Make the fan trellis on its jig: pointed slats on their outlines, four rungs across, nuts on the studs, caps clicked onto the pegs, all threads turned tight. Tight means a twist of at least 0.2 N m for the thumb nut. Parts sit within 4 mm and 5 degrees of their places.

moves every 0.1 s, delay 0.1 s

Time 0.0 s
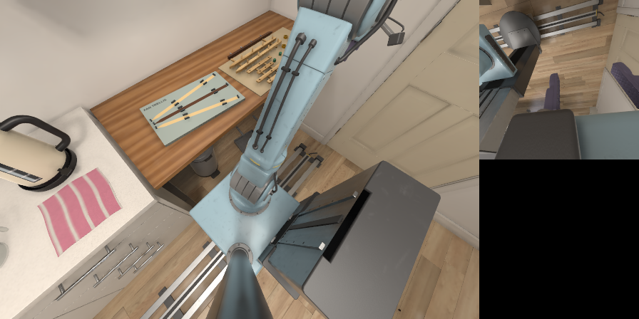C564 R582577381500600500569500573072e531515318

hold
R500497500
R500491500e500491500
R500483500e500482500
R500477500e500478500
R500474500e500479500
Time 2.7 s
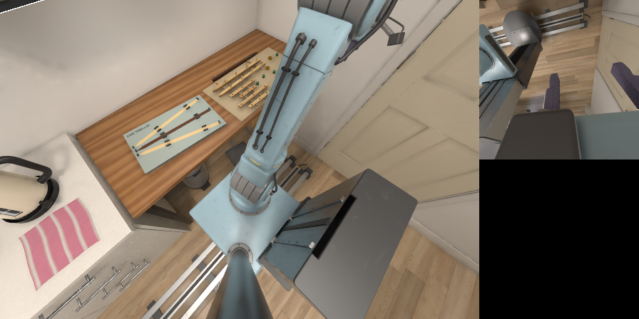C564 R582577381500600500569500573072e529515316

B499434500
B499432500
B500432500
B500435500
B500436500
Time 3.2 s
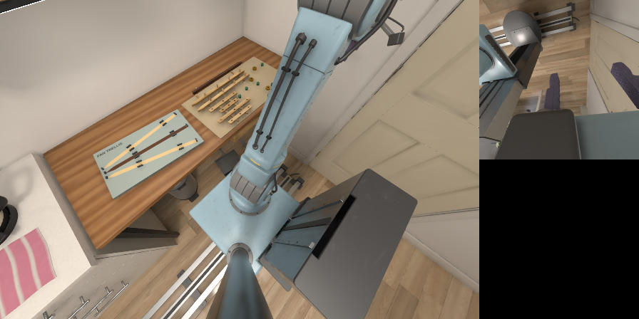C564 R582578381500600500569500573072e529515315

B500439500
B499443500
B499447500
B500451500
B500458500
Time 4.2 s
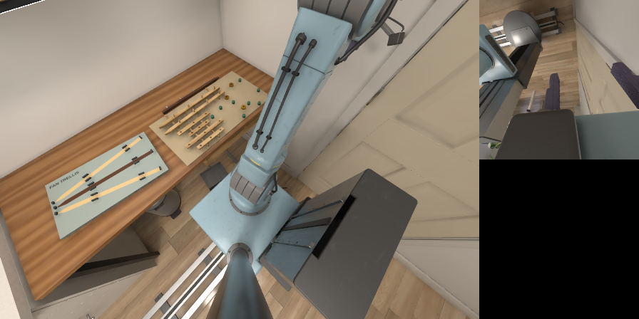C564 R582577381500600500569500573072e530515318

hold
hold
hold
hold
R497501500
R483508503
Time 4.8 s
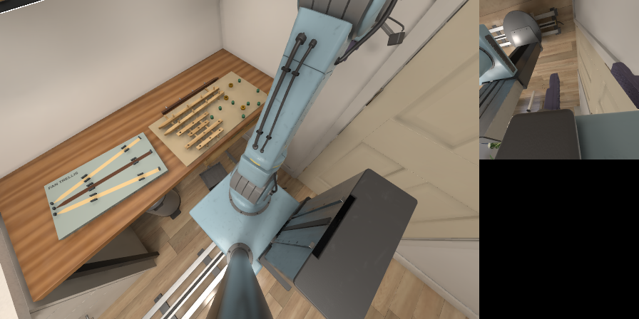C564 R582577381500600500569500573072e531515318

R467515506500499500460
R452521508500495500460
R444525508500491500460
R442526509500486500460
R441527510500483500500
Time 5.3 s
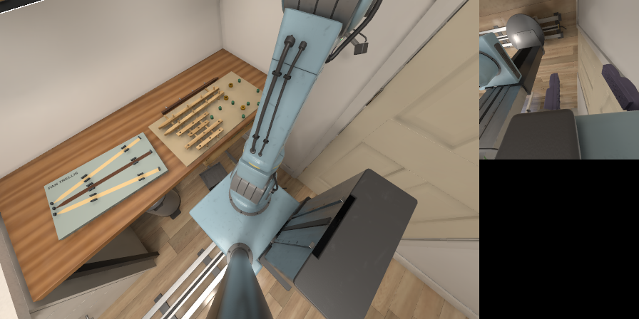C564 R563586384500600500563500577053e524513315

R442526510500482500500
R442526509500481500500
R442526509500481500500
R442526509500482500500
R442527509500482501500
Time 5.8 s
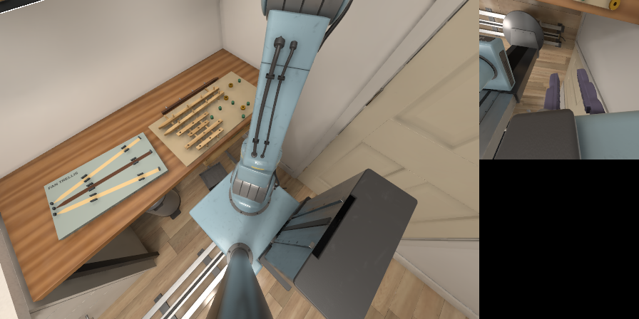C564 R530601389501600500533500594026e517513317

R441527510500481501500
R442526510500481500500
R442527509500482500500
R442527509501482500500
R442526510501482501500
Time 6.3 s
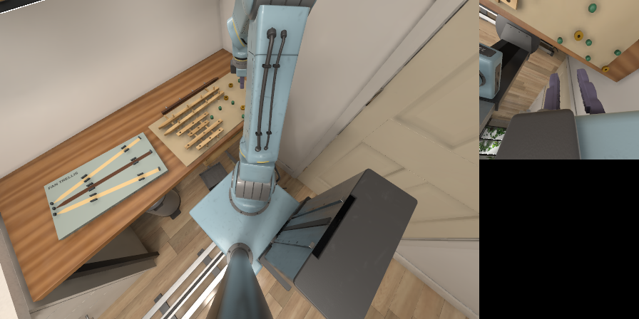C564 R498616394501600499497501600026e511517330

R441527510500481501500e483518533
R442526510500481500500e480520533
R442526509500482500500
R442526509500482500500
R443527510501481500500
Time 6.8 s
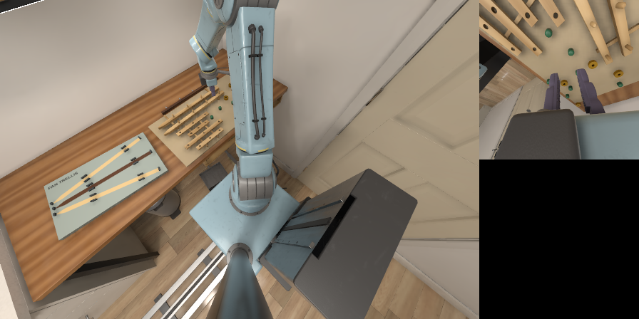C564 R465631399500600500463501593026e500527347

R445526509501481500500
R451523508500482501500
R460520507500484501500
R474517505501488500500
R485514503501492500500
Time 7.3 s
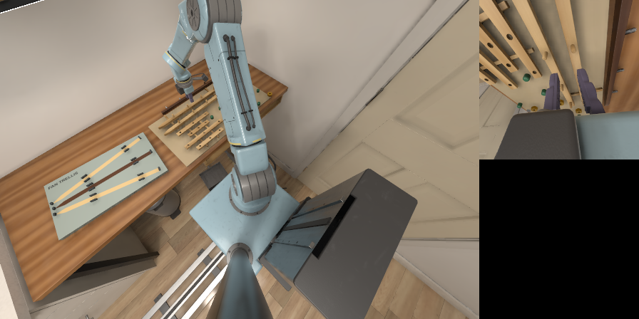C564 R437644403500600500433500574026e484542361

R494508502
hold
R501500500500500500500
hold
R500500500
hold
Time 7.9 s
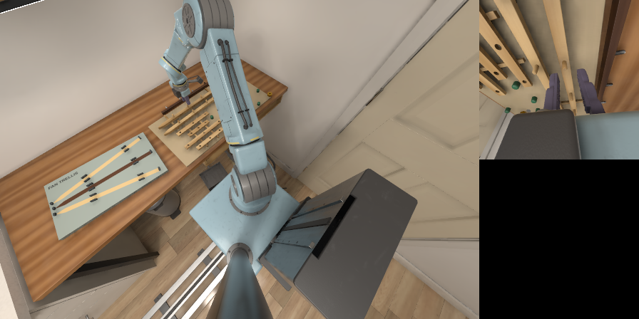C564 R433648404500600500428500569026e481545363

hold
R499503498
R499507497500500501500
R499513498
R500518500
R499521501
R499519501
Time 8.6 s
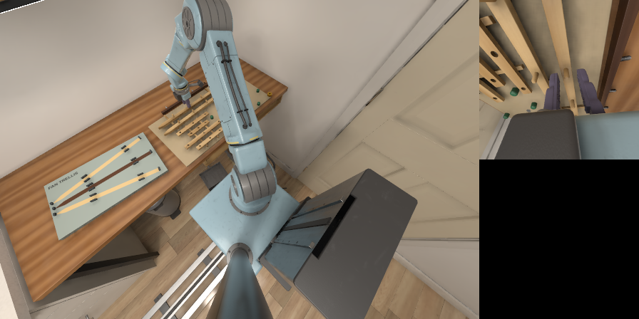C564 R432654403500600500428499569026e480548365

R499511501
R499503501
hold
hold
R500500500500500500474
hold
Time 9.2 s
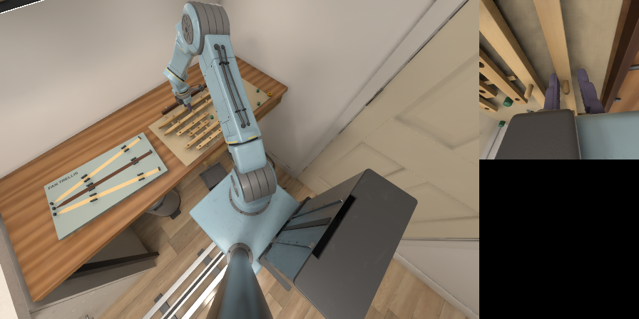C564 R432659403500600500428499569026e478551367

hold
hold
hold
hold
hold
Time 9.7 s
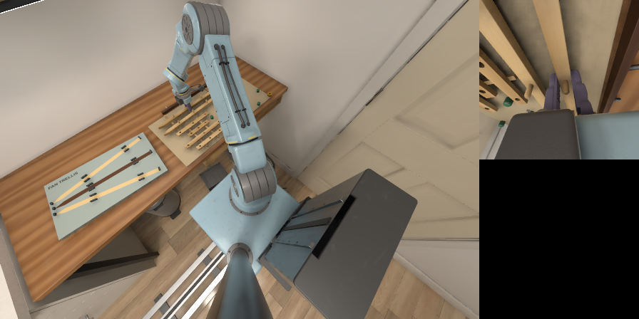C564 R432659404500600500428499569017e478551367

hold
R500491500
R500481500
R500477499
R499475499
R496468497
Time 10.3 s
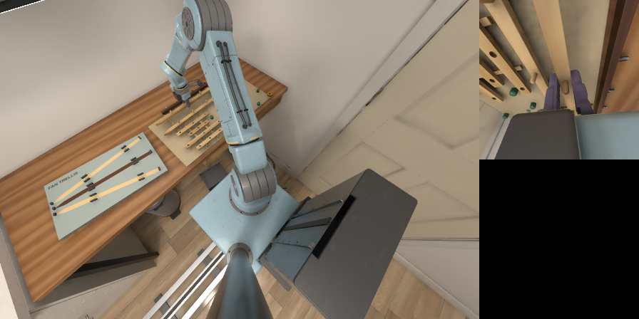C564 R432651403499600500428499569017e480547364

R491462491499499500500
R478471478
R465485466500499500500
R457494458
R456499456500499500500
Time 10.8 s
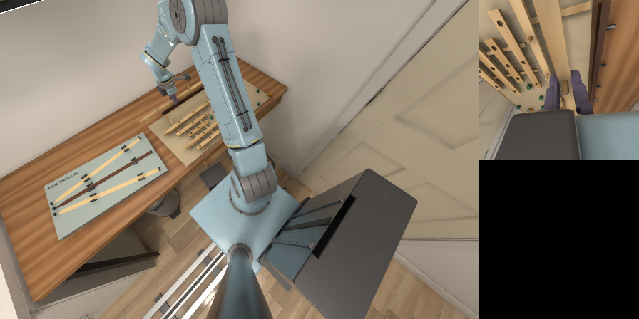C564 R420637392499600500427500568017e478539356

R457501457500499500500
R457501457
R458500458500499500500
R457501457
R457501458500499500500
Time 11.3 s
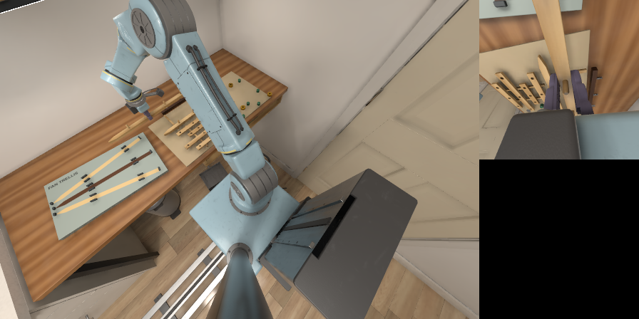C564 R396638368500600500426500567017e462540346

R457501457
R456501457
R457500457500499500500
R457500457
R456500456500499501500
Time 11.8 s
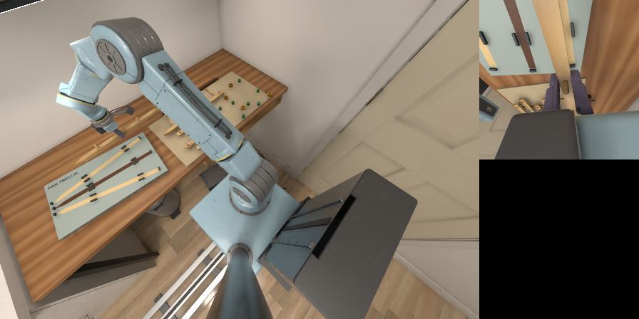C564 R373638344500600500425500566017e445545335

R457501457
R457502457500499500500
R459508459
R464515465500499500500
R475524476
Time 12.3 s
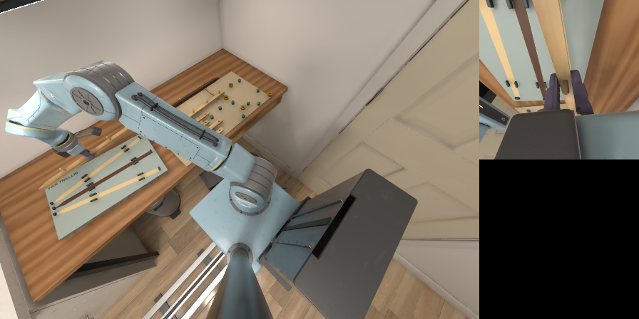C564 R350640321500600500424500565017e428558321

R488532488
R496529496500500501500
R499520498
R500509499
hold
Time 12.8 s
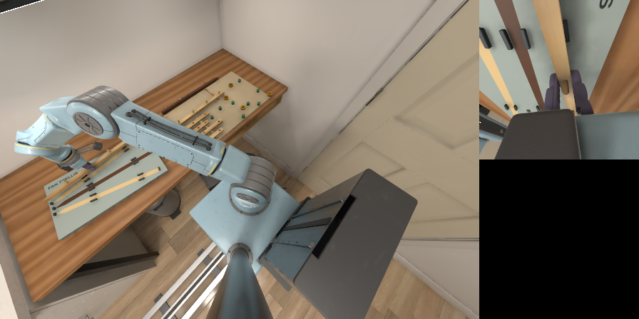C564 R345654315500600500423500564017e420570317

R500500501
hold
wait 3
R501503499496500495500
R501506498492500490500
R500508498492500491500
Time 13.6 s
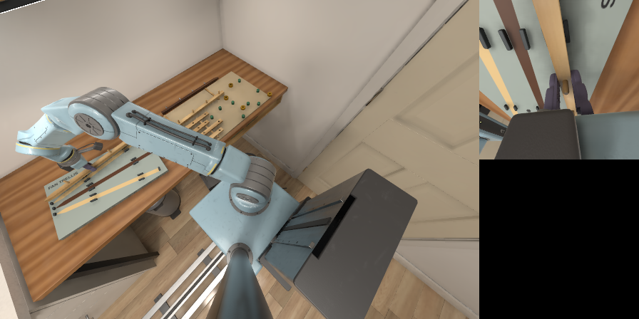C564 R345654315502600498424503564017e419572317

R500506498494499494500
R501504500
R500504501499500499500
R500503503
R500502504
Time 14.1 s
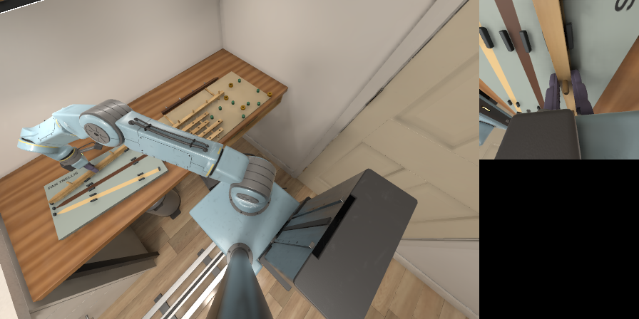C564 R345657315512599489424517563017e416581318

R500503504502501502500
R500502502505500505500
R500503501507500507500
R500504501507500507500
R500503500506500506500e505488501
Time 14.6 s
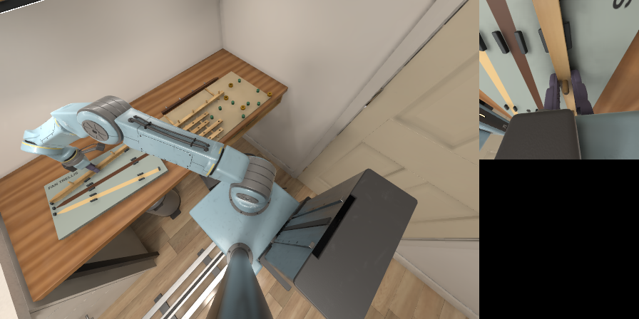C564 R345659316506600494424509564017e417577318

R500503500504500505500
hold
hold
hold
R500500500500500500500
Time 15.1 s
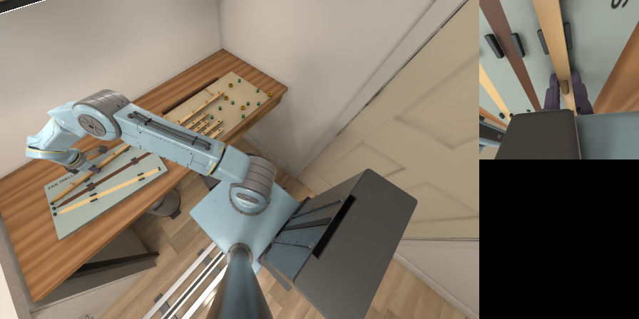C564 R345659315499600500423499564017e419573318

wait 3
R500500500500500500510
R500500500500500500509
hold
hold
R500500500
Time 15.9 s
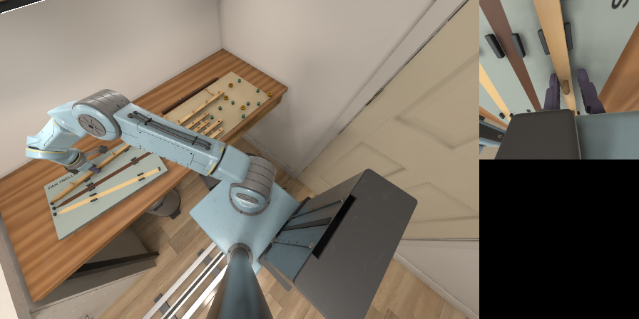C564 R345659315499600500423499564026e419573318

R501500499
R502497498
R502488498
R501481499500500499500
R500479500
R503479504
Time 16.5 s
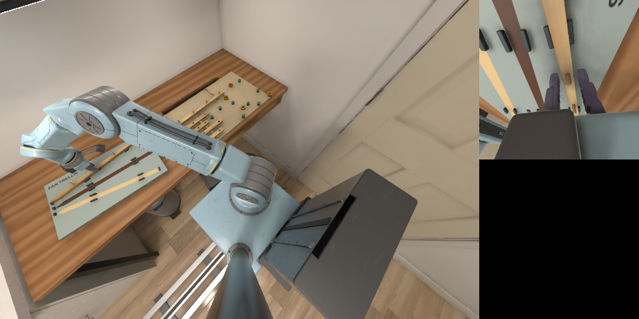C564 R345655315500600500423500564026e420570318

R513477512
R526480521
R537489530
R544498536500501500500
R547501539
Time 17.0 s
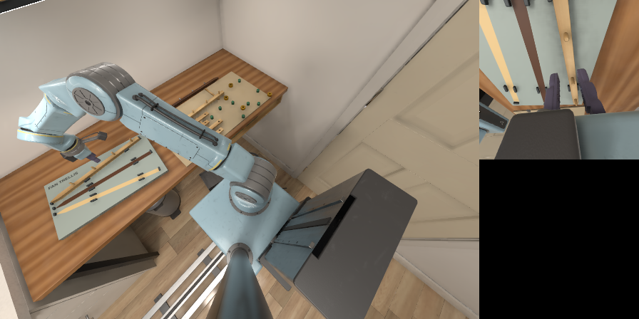C564 R356645323500600501423500564026e429557324

R546500538
R546500538
R547501539500501500500
R546501538
R547501538
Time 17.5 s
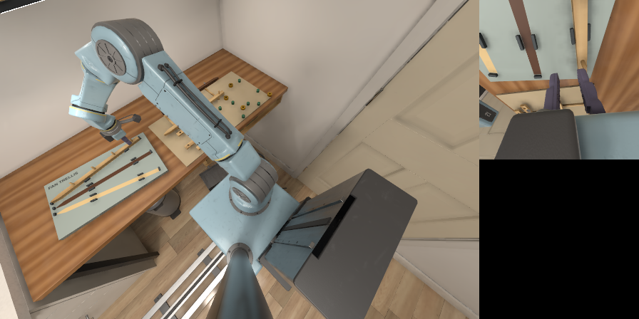C564 R381645345500600500424499565026e446545336

R546500538
R545500538500501500500
R547501538
R547501538
R546501538
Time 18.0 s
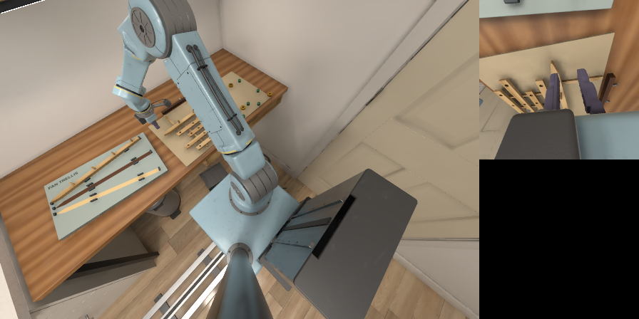C564 R407646366499600500425499566026e464539346

R546501539
R545501537500501500500
R542501534
R535502529
R527504523
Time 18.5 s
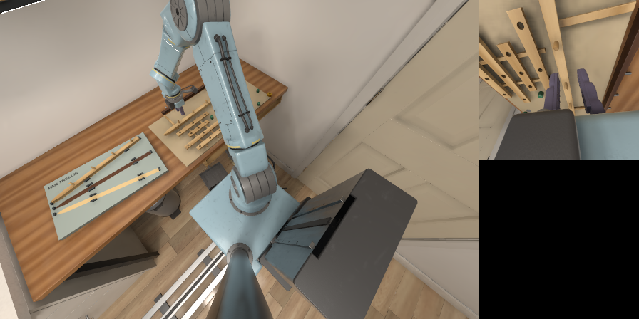C564 R432646386499600500426499567026e481537355

R518507515500501500500
R510508508
R504505503
hold
hold
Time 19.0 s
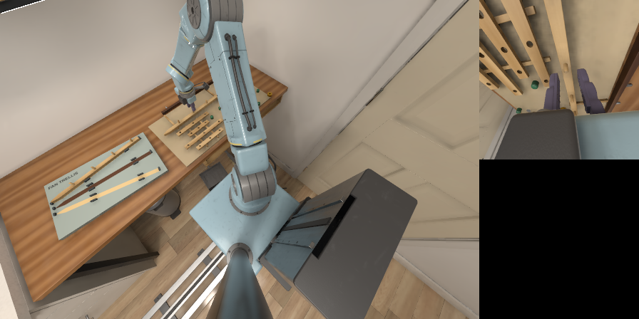C564 R441649394499600500426499568026e486539359

hold
hold
R500500500
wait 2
R500511500
R500521500
R499524501
R499519501
